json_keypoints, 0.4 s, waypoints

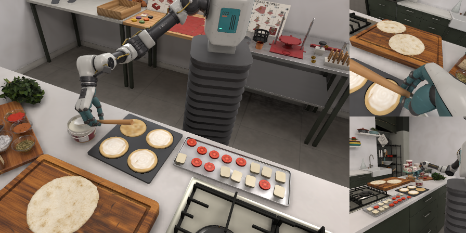R 538 -491 115, 11 39 -91, 95 -31 -2, 11, tips 15 32 124, 25 58 126, 6 59 125, -10 43 56, -22 42 51. Base. Camera 1224 -161 758, -77 -4 -64, -10 99 6
{"arm": {"points": [525.1, -538.6, 224.4, 523.2, -486.5, 115.3, 552.9, -496.1, 114.6], "thumb": [15.1, 32.3, 124.0], "index": [24.6, 58.1, 125.5], "middle": [5.6, 58.9, 125.5], "ring": [-10.5, 42.9, 56.0], "little": [-22.1, 42.0, 50.6]}, "base": [0.0, 0.0, 0.000]}

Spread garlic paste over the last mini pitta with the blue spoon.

{"arm": {"points": [518.4, -521.2, 265.0, 522.0, -470.7, 155.8, 541.0, -476.8, 155.4], "thumb": [18.9, 56.0, 115.2], "index": [21.4, 44.6, 120.4], "middle": [5.6, 49.0, 120.8], "ring": [-10.2, 42.7, 55.8], "little": [-21.4, 41.2, 51.0]}, "base": [0.0, 0.1, 0.000]}
